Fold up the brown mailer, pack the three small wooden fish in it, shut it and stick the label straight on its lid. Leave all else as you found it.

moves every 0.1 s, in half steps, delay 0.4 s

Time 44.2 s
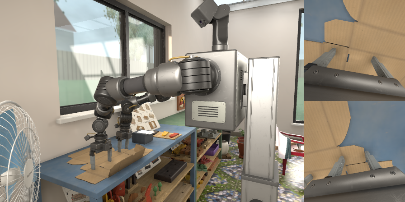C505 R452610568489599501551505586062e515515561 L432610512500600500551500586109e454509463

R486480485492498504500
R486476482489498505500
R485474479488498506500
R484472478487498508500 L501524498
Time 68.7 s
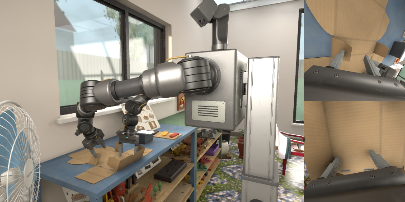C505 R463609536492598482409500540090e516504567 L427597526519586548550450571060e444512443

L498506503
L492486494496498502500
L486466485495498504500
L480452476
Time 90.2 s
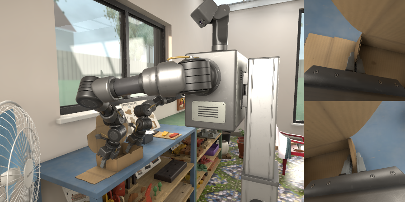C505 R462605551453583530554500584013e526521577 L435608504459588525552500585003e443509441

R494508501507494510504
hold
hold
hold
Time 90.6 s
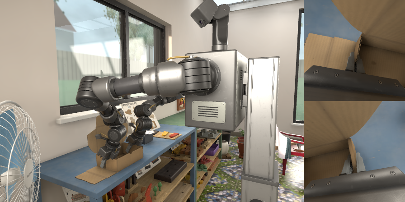C505 R462605551453583531554500584012e526520577 L435608504459588525552500585003e443509441

hold
R494508501509494509504
R494508501509494509507
hold
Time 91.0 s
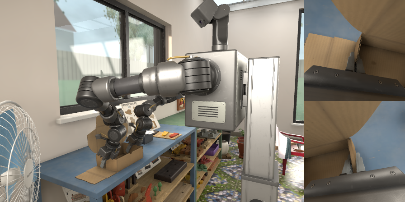C505 R462605551453583530554500584011e526520578 L435608504459588525552500585003e443509441

R494510501
R495520504506496509500
R496532505
R496544505e507520498
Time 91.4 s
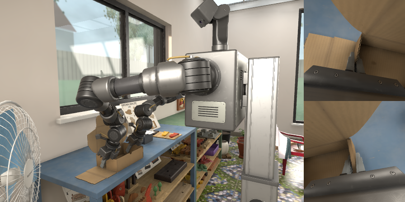C505 R462605551453583530554500584010e526520578 L435608504459588525552500585003e443509441

R495552506
R495552506
R495548506
hold
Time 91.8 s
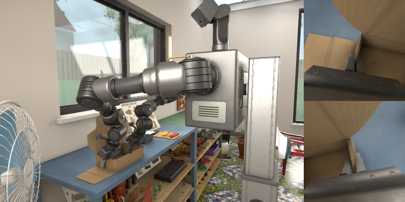C505 R462605551452582530554500584011e527520578 L435608504459588525552500585003e443509442

hold
hold
R492532507
R494520505
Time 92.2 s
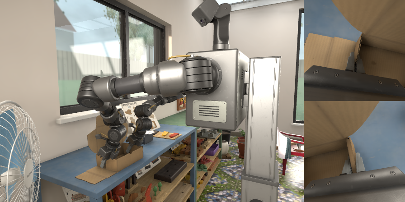C505 R463606551454584529554500584011e526520578 L435608504459588525552500585003e443509442

R494508505
R494500505
hold
R495504504
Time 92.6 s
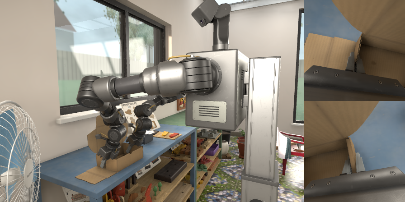C505 R463606551454584529554500584010e526520578 L435608504459588525552500585003e443509442

hold
hold
hold
R498520503506496505507
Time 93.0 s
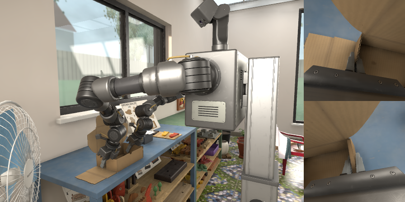C505 R462605552451582530553501585010e527520578 L435608504459588525552500585003e443509441

R498532503
R496546505
R496558505
R495556506
hold
R492508504498500499500 L492508504498500499500
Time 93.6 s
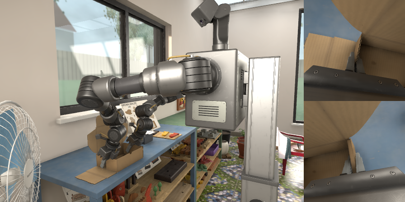C505 R462605552451582531553500585010e527520578 L435608504459588525552500585003e443509442

hold
hold
hold
hold
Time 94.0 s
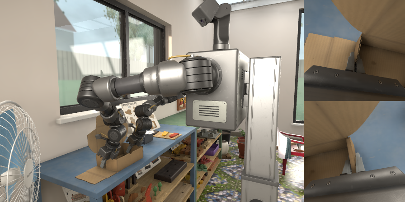C505 R463606551455584528553500585009e527521578 L435608504459588525552500585003e443509442

R498508503505500506500
R498516503509500511500
R498526503513500517500
R498536503514500515500
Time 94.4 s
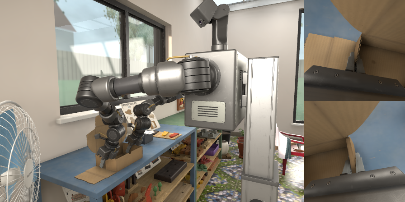C505 R462606551456586527553501585009e527520578 L434608504460588524552500585003e443509442

R498546503
R500548503
hold
R499544504 L499508504
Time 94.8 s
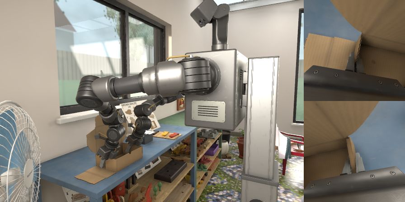C505 R462606552454584528553501585009e527520578 L434608504460588524552500585003e443509442

hold
hold
R498534503511500515490 L500496503502500501527
R498528503 L504478498501500498540
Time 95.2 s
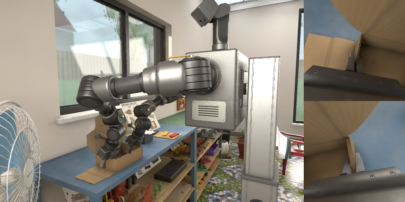C505 R462607551455585528552500585010e527521578 L434608504460588524552500586003e443509442

R499526504 L520438480495502486540
L530406455489504475540
L515402429488504466533
L488424412492504464500e475428395
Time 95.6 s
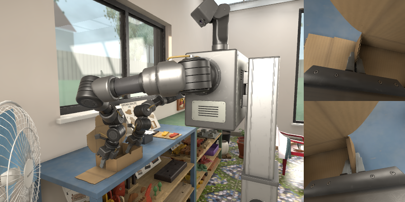C505 R462607551455585527552500585009e527521578 L434608504460588524552500586003e443509442

L455476403492502464500
L438528402490502466500
L435580420482502467500
L443600446478500469500
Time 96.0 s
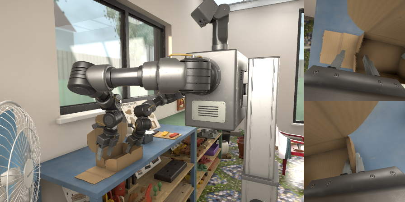C505 R462606551454584528552500585009e527521578 L439591494475595520553496585060e439496433

L464576474483500480500
hold
L496504499
hold
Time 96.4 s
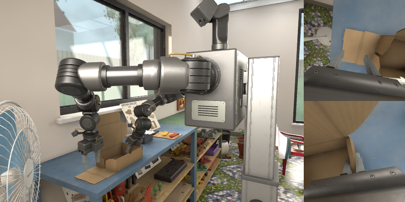C505 R462606551454584528552500585009e527521578 L428598476497599512553491584059e437495416

hold
L496518505498498499500
L498530506
L501534506
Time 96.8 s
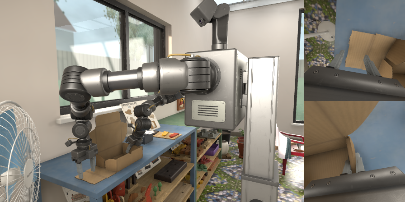C505 R462606551454584528552500585009e527521578 L425604474503600507552492585059e438501421

L498526506
L501516508
L505508514
L509504519500500500500
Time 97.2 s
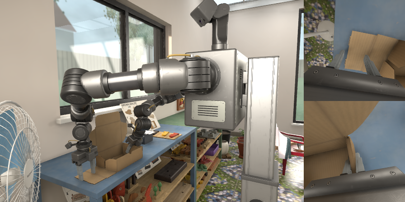C505 R462606551455585528552500585009e527521578 L425608474504600506552493585059e438503422

L509504519
L505502514
L502500511
L503498510
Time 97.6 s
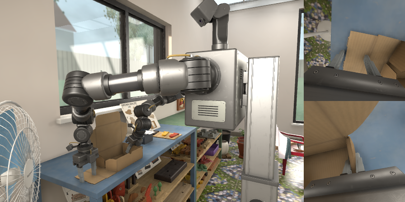C505 R462606551455585528552500585009e527521578 L426610475503600506551493585060e438505424

R498526506 L502494511
L502490511
L503486512
L505480514504500498500
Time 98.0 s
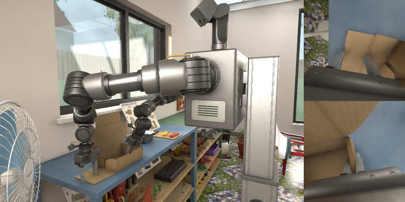C505 R462606551455585528552500585009e527521578 L426610476503600505551494586061e438505425

L505476514505500496500
L508472516509500494500
R496526505 L510468520510500493500
L511466525513500492500e496478482
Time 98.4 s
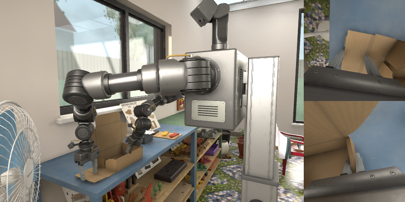C505 R462606551455585528552500585009e527521578 L426608477503600505551494586061e438504425

L514466528514500491500
L516470532514500491500
L518474536511500491500
L518480536510500493500
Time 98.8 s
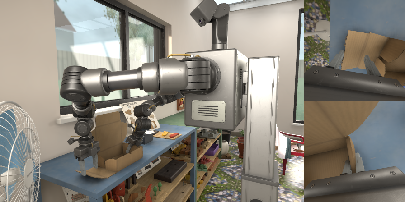C505 R462606551455585528552500585009e527521578 L427601478505599509551489585061e438501422

L517484535510500493500
L516492532510500493500
L510496524511500495460
L494498495504500508460
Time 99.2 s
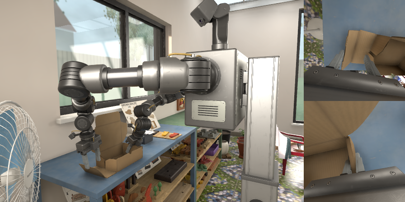C505 R462606551455585528553500585009e527521578 L430595483509598517550481584060e437497420

L470498463498498523460
L444500437495498531500
L424506427494498532460
L415522430498498530470
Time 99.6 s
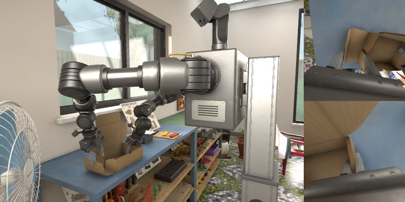C505 R462606551455585528553500585009e527521578 L433593488512597523550474583060e437498419

R496528505 L418542443501498526500e501516454
L441568469503498517500
L465582497
L493568517
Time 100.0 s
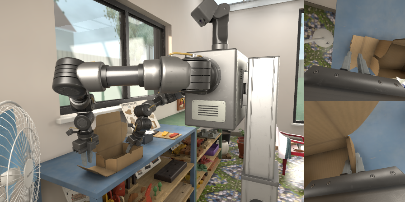C505 R462606551454584528552500585009e527521578 L422593476492598520553487584012e437496410

L505536524
L512498528
L514474528500500500515
L511464525
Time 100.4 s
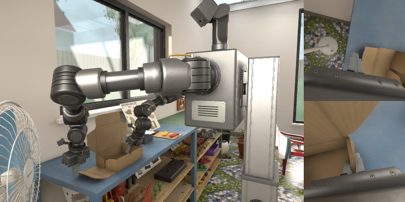C505 R462606551455585528552500585009e527521578 L412606470482596521553491584000e437502406

L511466525502502497530
L514470528506502495500
R496526505 L518472536509504494533
L519468541511506491500
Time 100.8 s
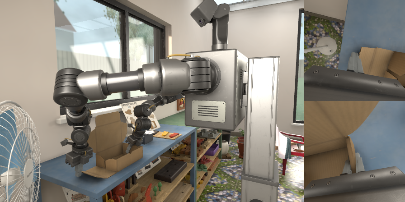C505 R462606551455585528552500585009e527521578 L415604474482596521553492585000e437504410

R498526506 L522462548518508489524
L527466552527508487500e500492476
R496526505 L532474555533508489506e502508467
L535486560535510493500e502522474
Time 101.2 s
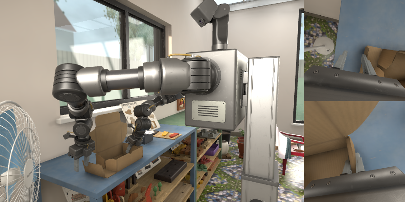C505 R462606551455585528552500585009e527521578 L417598478484596524553488584043e437500410

L536496566536512499500e503534480
L536508566532510504500e504542488
L534514565530508510492
L532524555522506514500
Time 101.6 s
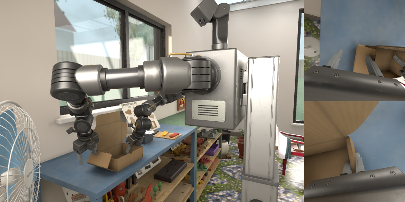C505 R462606551454584528552500585009e527521578 L423591489493590543557468576069e437499406

L526532546513502517480
L521538533495492524500
L519538521479480532494
L512538514468474534500
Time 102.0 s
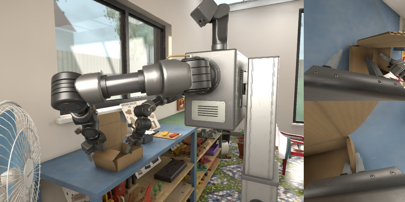C505 R462606551455585528552500585009e527521578 L430591502492578562563456564069e438506404

L501536508465470531490
L490536503464470528500
L490532500468474524490
L488524496477482515490
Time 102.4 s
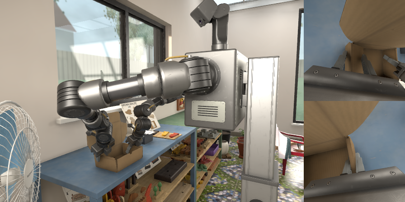C505 R462607551455585528552500585009e527521578 L435597507474578557564470571044e438513411

L490518493489492505495
hold
hold
L494512495
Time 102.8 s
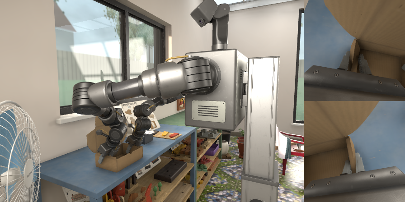C505 R462607551456585528553500585009e527521578 L434602507452581533553497585026e441514433

hold
hold
L494524495497500500497
L495536494
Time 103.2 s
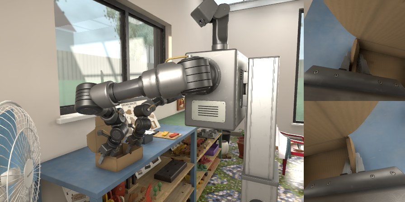C505 R462607551455585528553500585009e527521578 L434603507451581531551499586022e442515436

L493546492
L493552492
L493550492
hold
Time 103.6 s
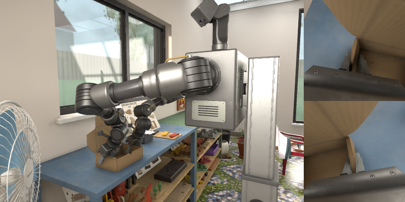C505 R462607551455585528553500585009e527521578 L434604507451582530551499586022e442515436

L491530496
L491516496
L491504496509506511497
L491498496
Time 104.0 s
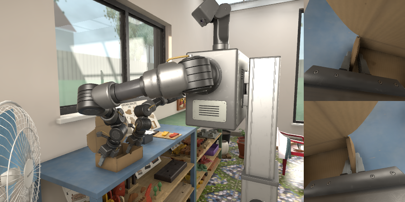C505 R462607551455585528553500585009e527521578 L434606506454585526550500587021e443516437

L491498496
L490502497504502508497
L490506497502502507500
L491506499501502506497
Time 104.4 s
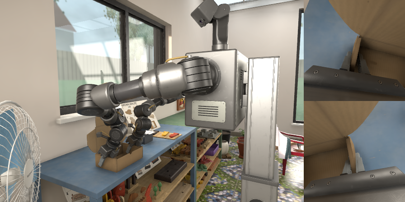C505 R462606551455585528553500585009e527521578 L434606505454585527550500587020e443516437

hold
L491508499502500504497
hold
L493508500500502503497
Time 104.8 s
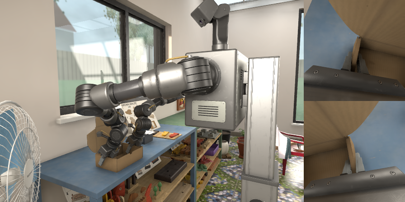C505 R462606551455585528553500585009e527521578 L434605505452583529551499586015e442516435

hold
L493508500
hold
L493508500499500504497
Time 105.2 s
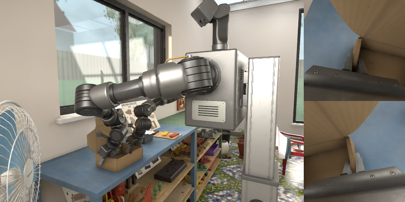C505 R462606551455585528553500585009e527521578 L433605505452582529551499586011e442516435

L493510500
L493518502e500504503
L495530504e504512505
L495540504
L496550502
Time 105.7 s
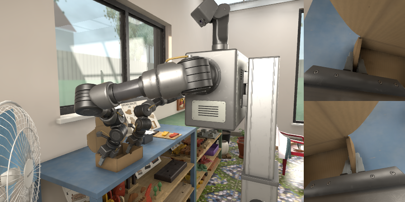C505 R462606551455585528553500585009e527521578 L433605505452583529551500586009e442516435

L495548504
R495526506511500515500 L495546504502500504500
hold
hold
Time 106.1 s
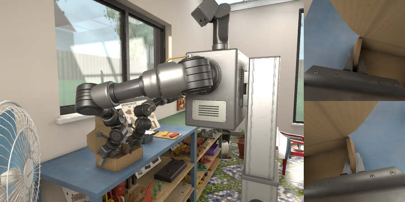C505 R462607551455585528553500585009e527521578 L433605505452583529551500586010e443515436

hold
R492514507511500515517 L494522505506500509516
R491502509 L494502505
R492484507 L495482504
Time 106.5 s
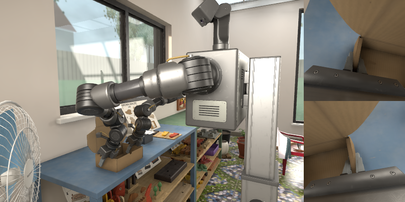C505 R462607551455585528553500585009e527521578 L434606505454584527551500586010e443516436

R498466503507500510500 L500462500505500506500
R514432495494498488500e491446509 L509430487496500492500
R534400490480494466540e487392515 L518404471487500478540
R559398504483476463500e511368543 L512402447494504468540
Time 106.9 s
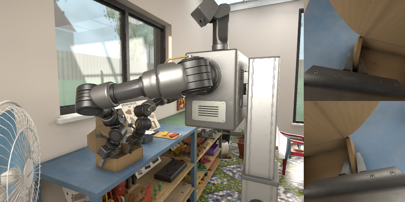C505 R462606551454585528553500585021e527521578 L434606505454585527551500586016e443515436

R580418526490454470500e551392569 L501418421506508465530
R594446554496440482500e593430600 L489436403516512465500
R595464574499438492500e624470608 L485444398519514464500
R593480593501446496500e637492600 L482448395520514465500
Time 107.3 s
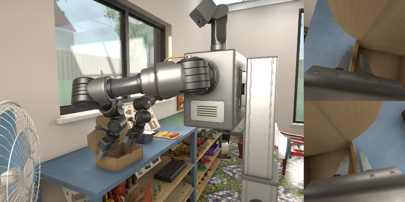C505 R464595551460589523551500586040e526511580 L435594503459587526552499585039e440507434

R585488604500454497500 L485450402522512467500
R580490608500460497500 L490464436517508477500
R577492608500462497500 L495486469
R577494608501462498500
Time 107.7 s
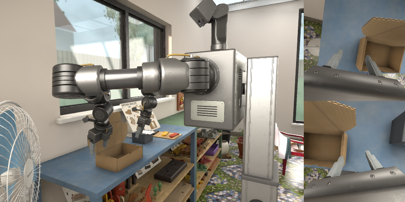C505 R480582559467594508518498598066e541495597 L434580486482592535555481581069e437498404

R576496613501460498500 L499502502498500499500
R576498610500460500500e607490519
R575502607500462500500
R575512604501462498500
